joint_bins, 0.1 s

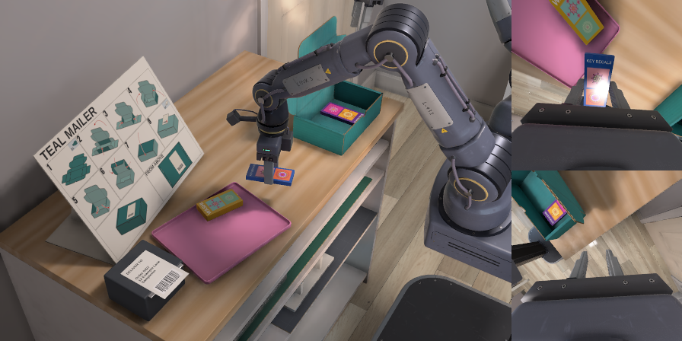R joints 3 41 -16 60 5 79 -75, 578 -308 186, 0 25 -97, 86 -50 -12, 34. L joints -3 33 -16 93 -14 52 19, 495 297 100, 0 0 -100, 35 -94 0, 47. Torso joints 514. Base. Camera -83 1233 1040, 42 -63 -65, -83 -55 0

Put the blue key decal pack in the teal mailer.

128 128 128 128 128 128 128 78 119 130 132 129 126 129 130 104 128 128 128 128
